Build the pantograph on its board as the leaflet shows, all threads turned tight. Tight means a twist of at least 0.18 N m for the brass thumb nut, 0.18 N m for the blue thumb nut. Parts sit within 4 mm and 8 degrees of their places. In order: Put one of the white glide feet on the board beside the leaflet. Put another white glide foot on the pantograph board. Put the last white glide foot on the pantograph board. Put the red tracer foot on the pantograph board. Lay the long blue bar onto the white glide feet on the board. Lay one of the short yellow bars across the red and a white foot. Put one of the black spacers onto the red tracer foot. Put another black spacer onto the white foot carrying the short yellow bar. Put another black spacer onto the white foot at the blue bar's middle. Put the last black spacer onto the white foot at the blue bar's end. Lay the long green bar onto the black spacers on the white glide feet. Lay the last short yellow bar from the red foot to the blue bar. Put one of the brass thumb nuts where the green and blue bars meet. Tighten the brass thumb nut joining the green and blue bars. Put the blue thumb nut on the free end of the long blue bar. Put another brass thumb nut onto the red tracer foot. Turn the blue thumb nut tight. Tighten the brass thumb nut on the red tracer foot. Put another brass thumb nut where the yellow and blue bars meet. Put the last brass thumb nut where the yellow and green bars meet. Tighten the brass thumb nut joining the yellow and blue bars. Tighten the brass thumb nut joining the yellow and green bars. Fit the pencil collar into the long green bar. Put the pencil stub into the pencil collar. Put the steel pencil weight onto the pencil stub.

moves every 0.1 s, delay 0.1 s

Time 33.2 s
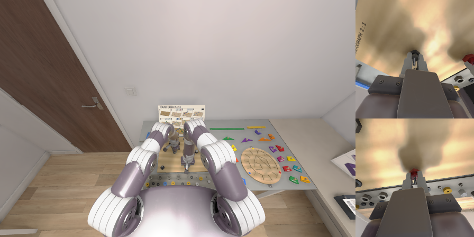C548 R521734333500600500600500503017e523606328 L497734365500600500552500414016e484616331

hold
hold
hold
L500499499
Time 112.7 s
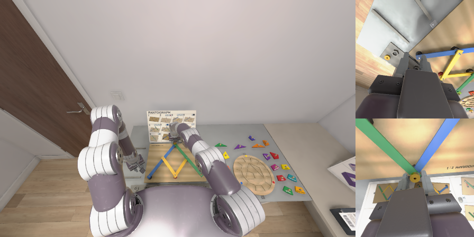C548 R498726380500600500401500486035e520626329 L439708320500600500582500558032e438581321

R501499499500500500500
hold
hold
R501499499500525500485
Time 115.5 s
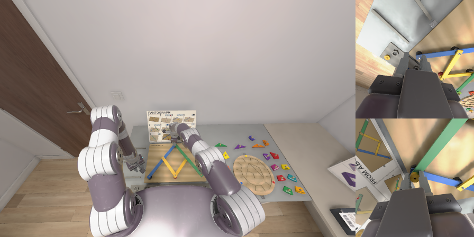C548 R498726380501600500476501403024e520626329 L439708320500600500582500558032e438581321

R500499499500558501500
R500499499500538501500
hold
hold
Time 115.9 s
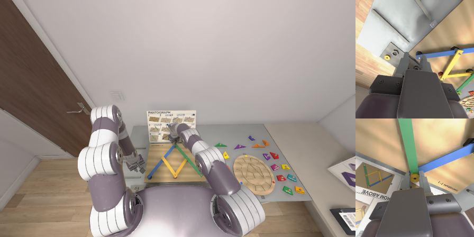C548 R498726380500600500422500437024e520626329 L439708320500600500582500558032e438581321

hold
R500499499500476500511
R500499499500451500500
R501499498500439500500
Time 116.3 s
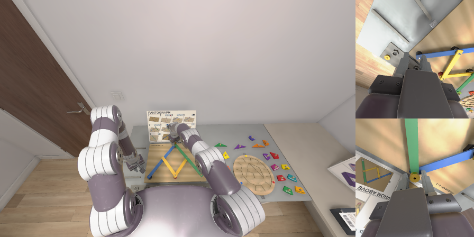C548 R498726380501600500437500422035e520626329 L439708320500600500582500558032e438581321

R501499498500438500500
R501499499500438500500
R501499499500438500500
R502498499500438500500
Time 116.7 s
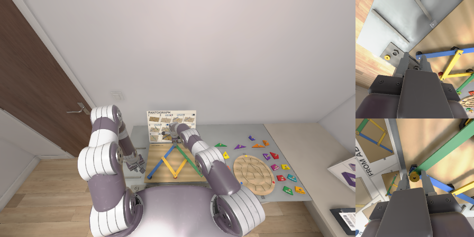C548 R498726380501600500521500402035e520626329 L439708320500600500582500558032e438581321

R501498499500439500500
R501499499500439500500
R501499499500439500500
R501499499500438500500
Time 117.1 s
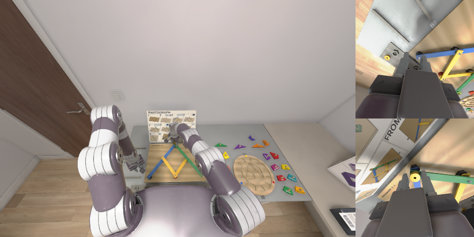C548 R498726380500600500589500454035e520626329 L439708320500600500582500558032e438581321

R501499498500438500500
R501499498500438500500
R501499499500438500500
R501499499501438500500
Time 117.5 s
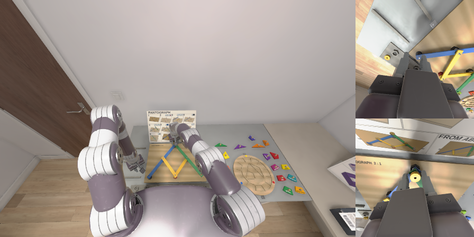C548 R498726380500600500592500540035e520626329 L439708320500600500582500558032e438581321

R501499499501438500500
R501498499501438500500
R501499499500438499500
R501499499500439499500
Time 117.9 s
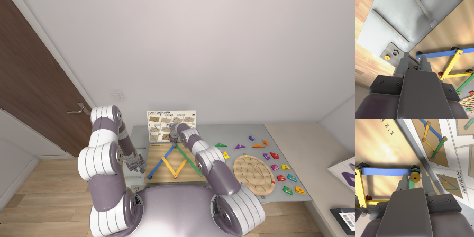C548 R498726380500600500527500596035e520626329 L439708320500600500582500558032e438581321

R501499498500439500500
R501499499501439500500
R501499499501438500500
R501499499500438500500
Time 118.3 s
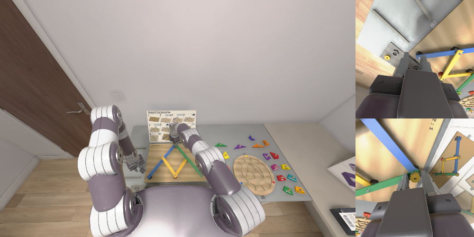C548 R498727380500600500443500582035e520626329 L439708320500600500582500558032e438581321

R501498499500438500500
R501499499501438500500
R501499499501442500500
R501499498500463500500
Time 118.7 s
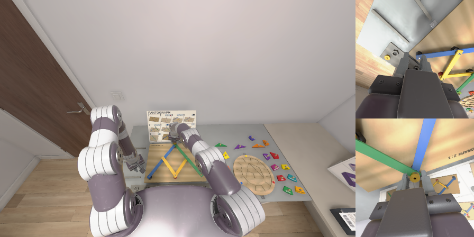C548 R498726380500600500400500507035e520626329 L439708320500600500582500558032e438581321

hold
R501499499500498500500
hold
R501499499500504500485
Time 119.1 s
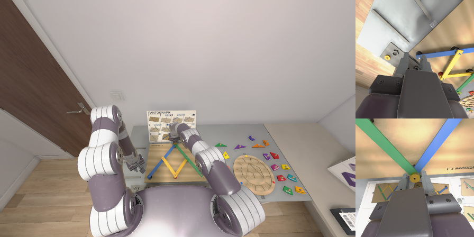C548 R498726380500600500401500485035e520626329 L439708320500600500582500558032e438581321

R501499499500525500500
R501499499500547500500
R501499498500559500500
R501499498500562500500
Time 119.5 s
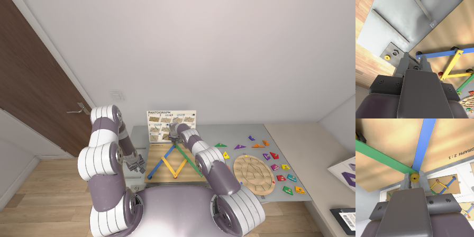C548 R498726380500600500404500529024e520627329 L439708320500600500582500558032e438581321

R501499498500562501500e499497502 Le500500501
R501499498500562501493
R501499499500562500504
R501499499499562500500
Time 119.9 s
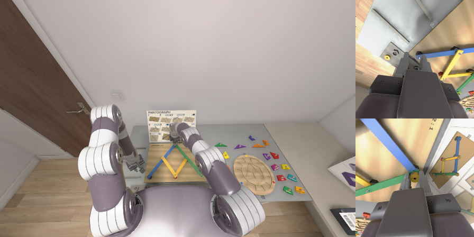C548 R498726380500600501462499593024e520625330 L439708320500600500582500558032e438580322

R501499498499562500500
R501499498500562501500
R501499498500561501500
R501499498500561501500
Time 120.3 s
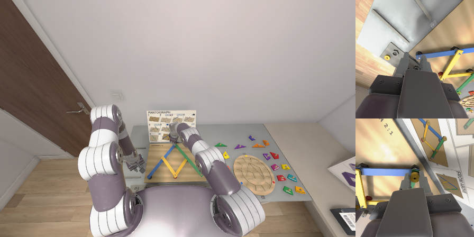C548 R498726380500600501548499588024e520625329 L439708320500600500582500558032e438580321

R501499498499562500500
R501499498499562500500
R501499498499562501500
R501499498500562501500
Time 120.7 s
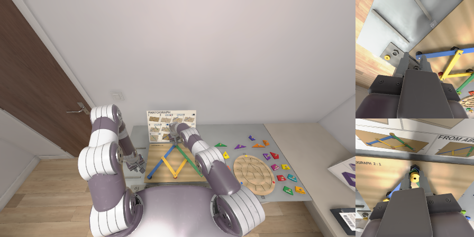C548 R498726380501600500598499519024e520625329 L439708320500600500582500558032e438580321

R501499498500562501500
R500499498500561501500
R500499498499561501500
R500499498499562501500
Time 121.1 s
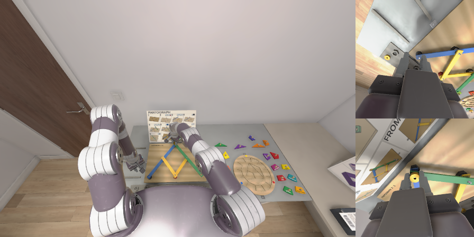C548 R498726380500600501577500436024e520625329 L439708320500600500582500558032e438580322

R501499498500562501500
R501499498500562500500
R501499498499561500500
R500499498499561501500
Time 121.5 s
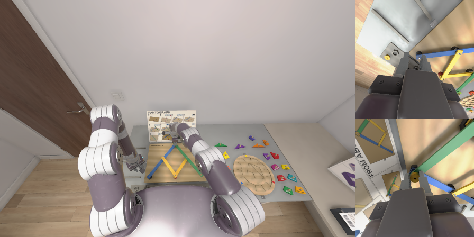C548 R498726380500600500499500400024e520625329 L439708320500600500582500558032e438580322

R501499498500562501500
R501499498500558500500
R500499498500537500500
R500499498500515500500
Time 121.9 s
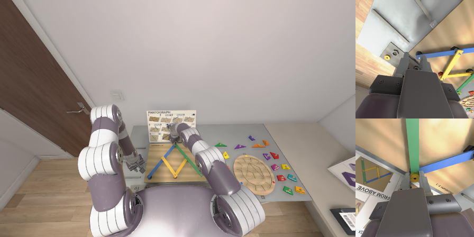C548 R498726380500600500425500433024e520625329 L439708320500600500582500558032e438580322

hold
hold
R501499498500476500511
R501499498500452500500
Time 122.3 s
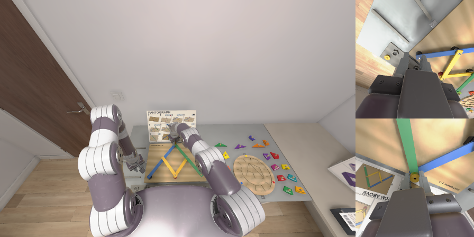C548 R498726380500600501423501436024e520625329 L439708320500600500582500558032e438580322

R500498499500440500500
R500498500500440500500
R501499499500441500500
R502499499500441500500
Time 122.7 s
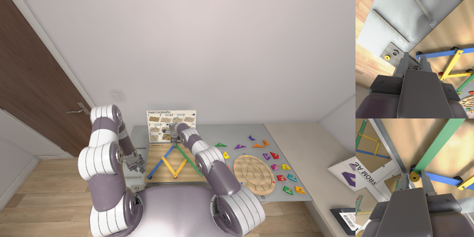C548 R498726380500600500496500400035e520625329 L439708320500600500582500558032e438580322

R501499499500440500500
R501498499500440500500
R501499499500440500500
R501499499500440500500
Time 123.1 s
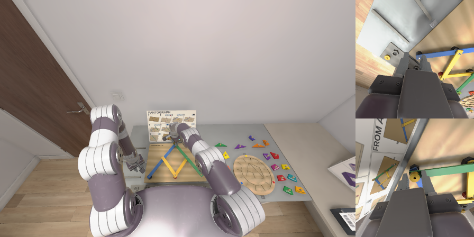C548 R498726380500600500573500432035e520625329 L439708320500600500582500558032e438580322

R501499499501441500500
R501499499501441500500
R501499499500440499500
R501498499500440499500
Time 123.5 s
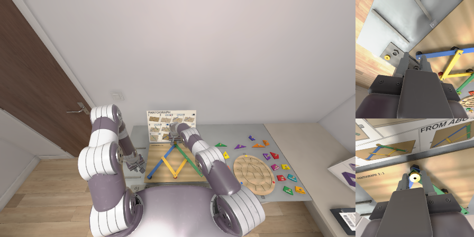C548 R498726380500600500600500510035e520625329 L439708320500600500582500558032e438580322

R501499499500440500500
R501499498500441500500
R501499498501441500500
R501499498501441500500
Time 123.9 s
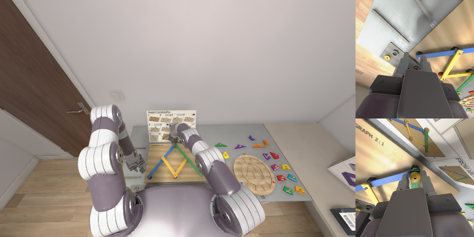C548 R498726380500600500558500582035e520626329 L439708320500600500582500558032e438580322

R501499499501440500500
R501498499500440499500
R501498499500440499500
R500499499500444500500
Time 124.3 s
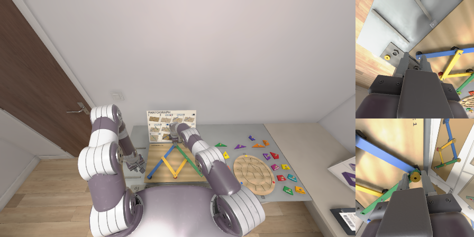C548 R498726379500600500476500597035e520626329 L439708320500600500582500558032e438580322

R501499499500464500500
R501499499
hold
hold
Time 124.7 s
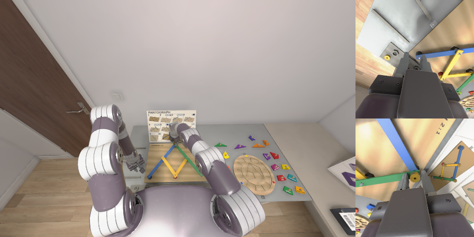C548 R498726380501600500438501578035e520626329 L439708320500600500582500558032e438580322

R501499499500523501465
R501499499500545501500
R501499499500556500500
R501499498500557500500
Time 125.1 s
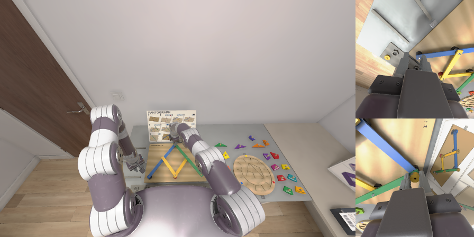C548 R498726380500600500474500597025e520626329 L439708320500600500582500558032e438580322

R501499498500557500500
R501499498500557500500
R501499498500556501500
R501499498500557501500
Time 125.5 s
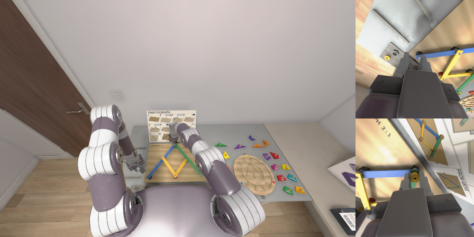C548 R498726380501600501552499585025e520626329 L439708320500600500582500558032e438580321

R501499498499557501500
R501499498499557501500
R501499498499557501500
R501499498500557501500
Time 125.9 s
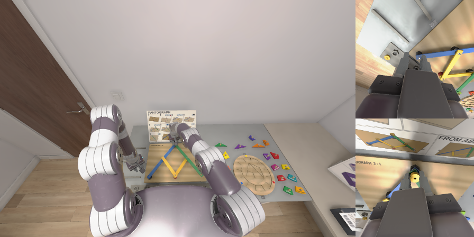C548 R498726380500600500598500520025e520626329 L439708320500600500582500558032e438580321

R500499498500557501500
R500499497500557501500
R500499498500557501500
R500499498499553501500
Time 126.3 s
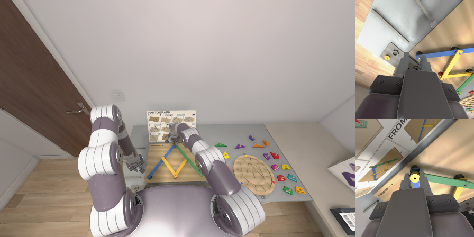C548 R498726380500600501582500443025e520626329 L439708320500600500582500558032e438580321

R500499498500534501500
R500499498500514500500
hold
hold
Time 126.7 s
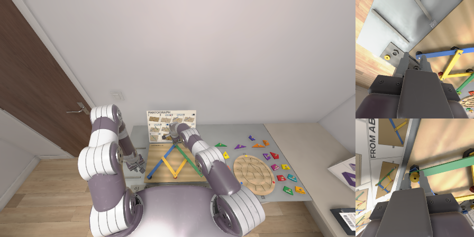C548 R498726380501600500552500415025e520626329 L439708320500600500582500558032e438580321

R500499498500524501500
R500499498500545501500
R500499498500537501500
hold
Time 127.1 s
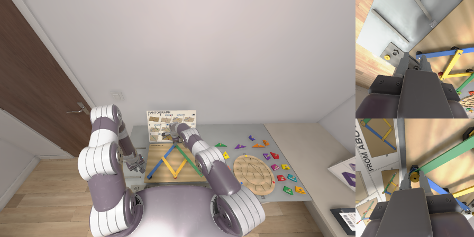C548 R498726380500600500517500402025e520626329 L439708320500600500582500558032e438580321

hold
R500499498500501500500
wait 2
R500499498500501500512
hold
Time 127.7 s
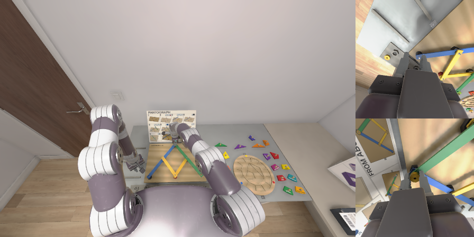C548 R498726380500600500512500401025e520626329 L439708320500600500582500558032e438580321

hold
hold
hold
hold
R501489499 L515503500500504500504
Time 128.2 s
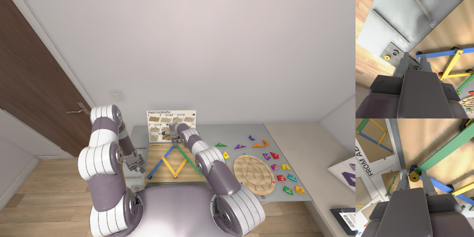C548 R498726380500600500511500401037e520626329 L439708320500600500582500558032e438580322

R502480496500498500500 L530509500500509500500
R506479481500486500500e498456503 L542515501500513500500e521508508
R511485462500473500500 L547519501500514500500
R513490450500466500500 L549523500501515500500
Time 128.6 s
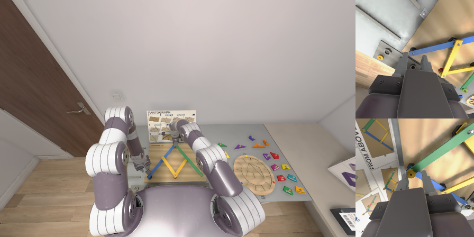C548 R499721375500600500524500403037e519616330 L451713320501600500589499547036e448584324

R514494446499465500500e499477494 L547525499501515500500e551527511
R514497446499465500500 L538521500500513499500
R514498447500464500500 L527516500500509499500
R514500446500464499500 L514509500501505499500
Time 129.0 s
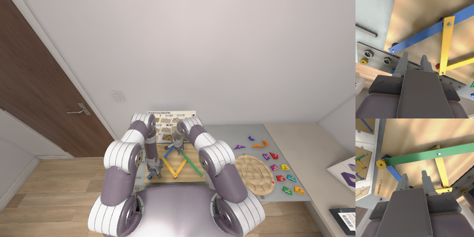C548 R504720354499600501567501426037e518601326 L467724321500600500596501529036e467596328

R513501447499465499500 L505503499
R513504447499465499500
R512505449500466499500 L500499500500500500500
R510505458500472500500 L500499500
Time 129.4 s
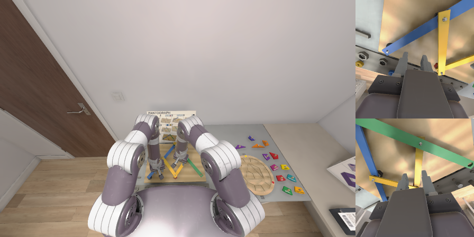C548 R510721332500600501595500468037e517595320 L470725321500600500597500526036e471598328

R508504469500480500500
R506503483499489499500
hold
R501500498
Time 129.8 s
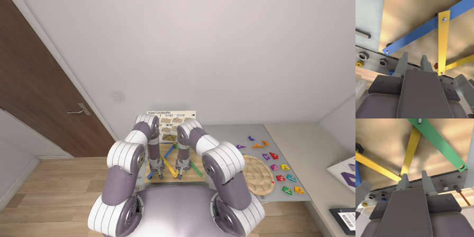C548 R513722322500600500600500493037e516595316 L470725321500600500597500526036e471598328

hold
R500499499
R500499500501500500500
hold
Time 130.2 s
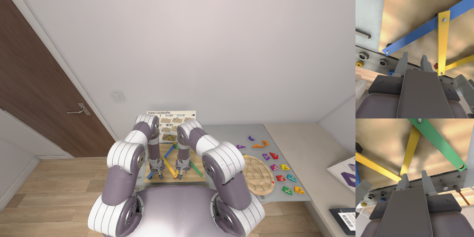C548 R513722322500600500600500493037e516595316 L470725321500600500597500526036e471598328

hold
R500499499 B499500500
B492502500
B478507500
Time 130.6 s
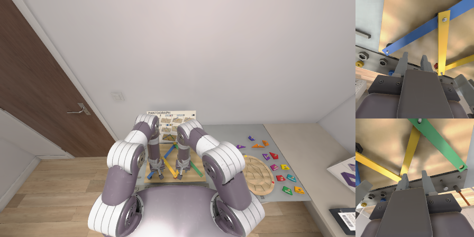C548 R513722322500600500600500493037e516595316 L470725321500600500597500526036e471598328

B463512500
B451515500
B445516501
B445516501
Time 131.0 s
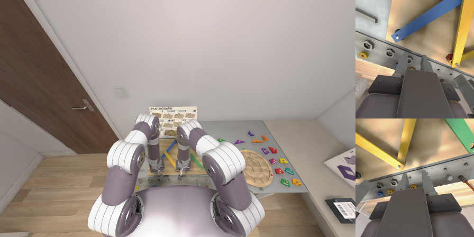C548 R513722320500600500600500493037e517595317 L470725320500600500597500526036e472598330

B452515500
B462512500
B477507500
hold
